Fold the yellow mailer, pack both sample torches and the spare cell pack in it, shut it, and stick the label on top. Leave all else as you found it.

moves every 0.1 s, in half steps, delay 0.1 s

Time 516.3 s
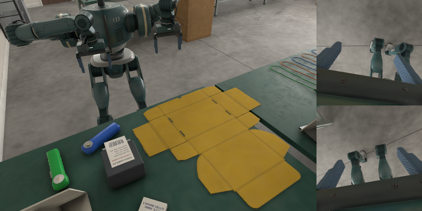C539 R427618462500600500403500475110e353576467 L509617500501600500403501475110e540554568

hold
B503501503
B512504510
B524509519
B536514527
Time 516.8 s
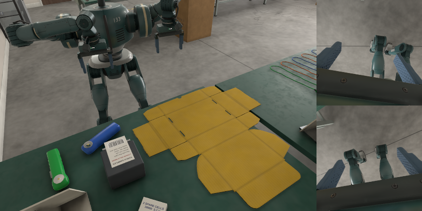C539 R431618460501600499404500473110e355576465 L512617499501600500404501473110e541554567

B544518535
B551521541
B556523545
B559524547
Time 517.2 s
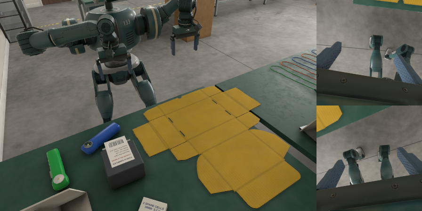C539 R452618446501600499407500464110e378576443 L529617493501600500407501464110e553554564

B558524546
B555523544
B549520540
B542517535
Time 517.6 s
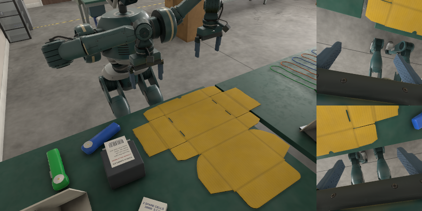C539 R490618429500600500413500450110e412576417 L559617487500600500413500450110e569554561

B533513527
B523508518
B511504508
hold
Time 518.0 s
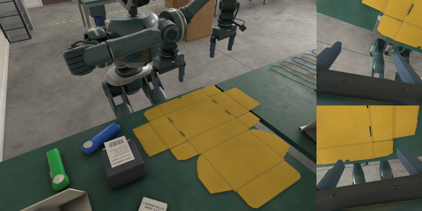C539 R508618423500600500417500444110e435576404 L573617486500600500417500444110e579554561

hold
hold
hold
hold
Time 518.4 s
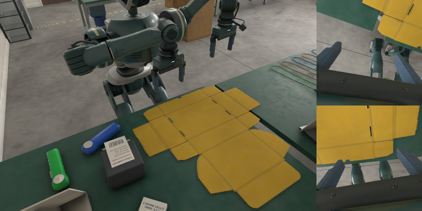C539 R508618423501600500417500444110e436576403 L573617486500600500417500444110e579554561

hold
R518508484498502499496
R539518463498504499489
R561530444497506497500
R575536431494508495494
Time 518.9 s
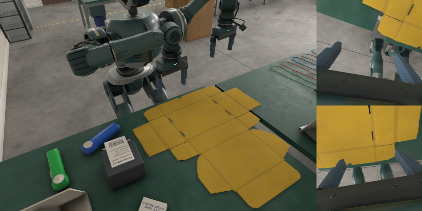C539 R512620419501600499416500445099e439577403 L573617486500600500417501444110e579554561

R582538425493508496500
R579536428493508496497
R561528444493506498500
R541518463495504497500
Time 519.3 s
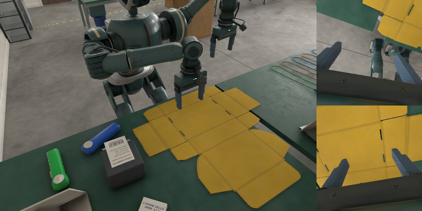C539 R529628404503600495413500451090e452582406 L573617486501600500417501444110e579554561

R521508481
hold
R500500500
hold
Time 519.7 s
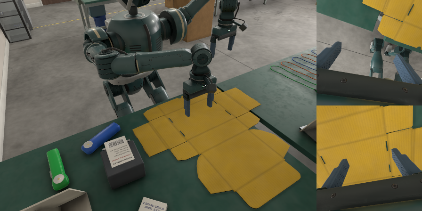C539 R534630399504600493412500452090e457584408 L573617486501600500417501444110e579554561

R500500500
hold
L503500503
L509498508498498501500
L512498511495498504500e501512523
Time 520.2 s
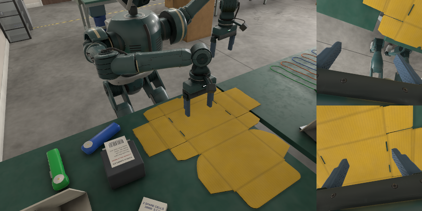C539 R534630399504600492412500452090e457584408 L573617487500600500417500444110e579554561

L515498514495498504500e498512528
L515498516495496504500e498516530
L516498520493496504500e500522535
L519500521492498507500e501528539
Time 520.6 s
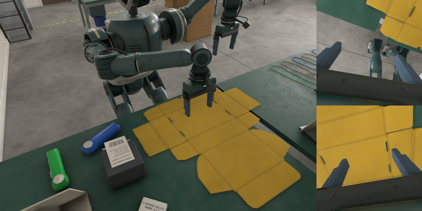C539 R534630399504600493412500452090e457584408 L576616490497600496419495442110e579557567

L517502522490498507500e502534541
L515506521488500508500e502540541
L512510519488502510500e503546539
L509512516487504512500e505552536
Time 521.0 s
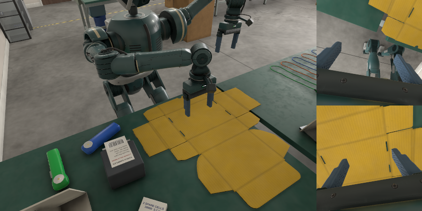C539 R534630399504600493412500452090e457584408 L580617495491599487420485442110e579565576

L503514511485506513500e507558529
L498518507485510513500e509564524
L492522500485514513500
L484522490483518513500e516570504
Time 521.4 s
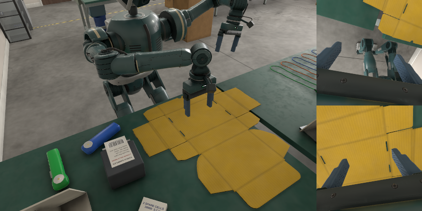C539 R534630399504600493412500452090e457584408 L580621497480595477419471449110e581578583

L478522482483522513500e519572494
L470520476483526513500e524572482
L463518467484530511500
Re498500501 L457514461483534507500e525562459
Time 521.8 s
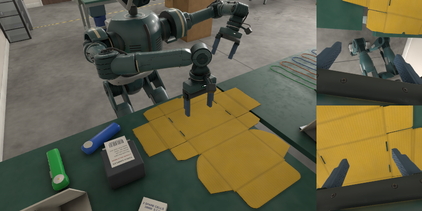C539 R534630399504600492412500452090e457584408 L576625494468590470416458466110e585594582

L452512458483536505500e524546455
L445504456484540503500e526542440
L441502455485544500500e527536429
L439500456487546498500e525522424
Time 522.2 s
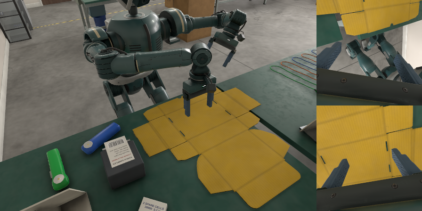C539 R534630399504600492412500452090e457584408 L564628483454584471412452501110e591606571

L438496460489546493500e523508418
L437494465490546488500e520496419
L439496470492546486500e515486418
Re498494501 L443496475493544485500e510476422
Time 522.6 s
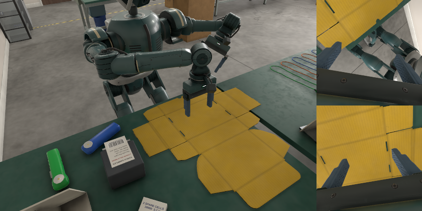C539 R534630399504600492412500452090e457584408 L550627474451585482416459535110e596609554

L448496480495542483500e504466424
L454498485496542478500e501456427
Re498502501 L461502489498538478500e497456434
L470502492499534477500e493454442
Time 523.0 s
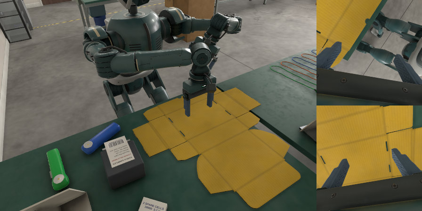C539 R534630399504600492412500452090e457582408 L539627470460592494427473562110e597601536

L475500495499532477500e488450445
L480502496499528477500e486448454
L487502498501524477500e486452460
L492502500502522479500e483454465
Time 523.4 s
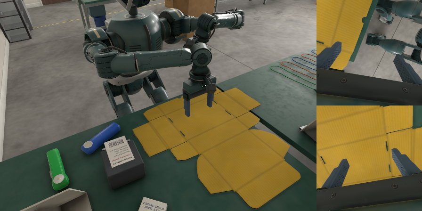C539 R534630399504600493412500452090e457583408 L534627469476597501439484578110e595591525

L494502500502520480500e486458473
L498502501501516483500e485464479
L500502500502512485500
L500502500501508489500e490478488
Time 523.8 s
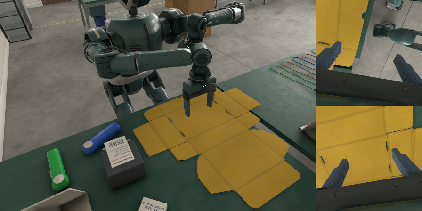C539 R534630399504600492412500452090e457583408 L533627469491599505449491586110e592582518

L500500500500506494500
L500500500501504496500
L502500499
hold
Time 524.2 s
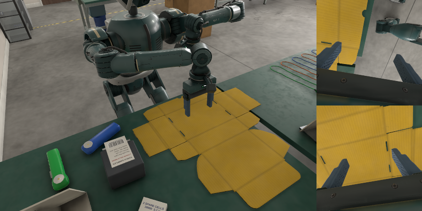C539 R534630399504600492412500452090e457583408 L533627469497600506452493588110e590578516

hold
L496504499500500500484
L491510497500500500469
L489512497
L491512497500500500465
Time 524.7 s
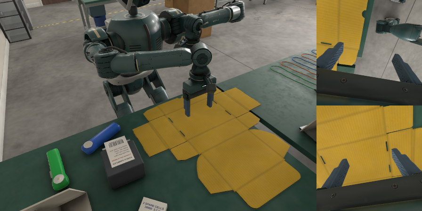C539 R534630399504600492412500452090e457583408 L532628469497600506452493588098e590579515

L491512497e496494493
L491510497500500500467e495496491
L489510497e497500490
L489512497500500500469
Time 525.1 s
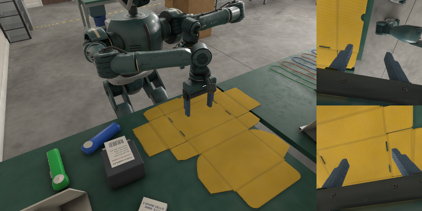C539 R534630399504600492412500452090e457583408 L530631468497600506452493588066e589578513

L491512497
L491510497500500500472
L491510497
L491512497500500500474
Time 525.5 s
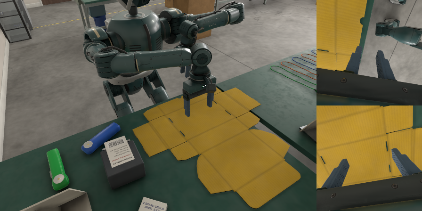C539 R534630399504600492412500452090e457583408 L527633467497600506452493588026e588579510

L491512497
L491510498
L494506500
hold
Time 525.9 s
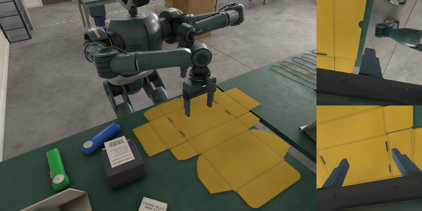C539 R534630399504600492412500452090e457583408 L525636466497600506452493588000e587580508

L500500500
hold
R500504500 L500502500
R496520507 L499518498
R490542516 L501540498502498501500
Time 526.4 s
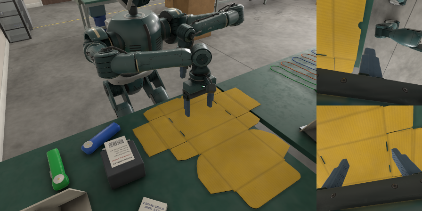C539 R534631399504600492412500452090e457583408 L525637466497600506452493588000e587580508

R486566523 L501562498
R483584528 L501574498502500501500
R482588530 L501572498
R483582528 L501562496502500501500e502526493
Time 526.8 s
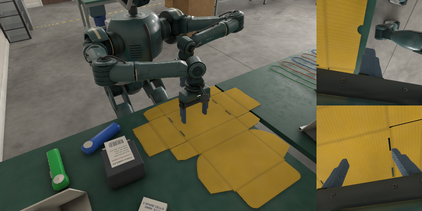C539 R531646404504600492412500452090e454589405 L525651466496600508452491587000e588587506

R489564520 L503546495
R493550511 L504532493
R497540503 L507518488
R500534500 L511504480
